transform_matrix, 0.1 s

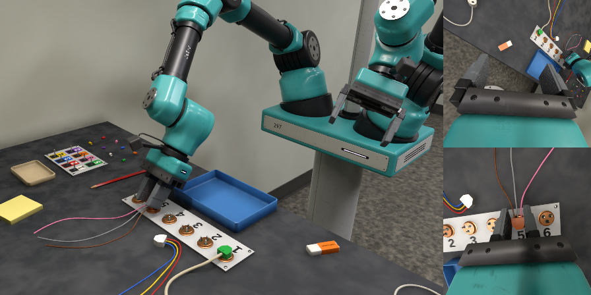R 778 -24 37, 60 -2 -80, 2 -100 4, 24. L 515 294 232, 68 5 -73, 37 -88 28, 94. Camera 1229 625 515, -65 -64 -41, -71 71 3
right matrix: 0.797 0.018 0.603 0.778 0.041 -0.999 -0.023 -0.024 0.602 0.043 -0.797 0.037; gripper: 0.024
left matrix: 0.633 0.372 0.679 0.515 0.463 -0.885 0.053 0.294 0.620 0.281 -0.732 0.232; gripper: 0.094

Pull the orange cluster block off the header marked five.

right matrix: 0.793 0.013 0.610 0.778 -0.001 -1.000 0.022 -0.025 0.610 -0.018 -0.792 0.045; gripper: 0.010
left matrix: 0.633 0.371 0.679 0.515 0.462 -0.885 0.052 0.293 0.621 0.281 -0.732 0.233
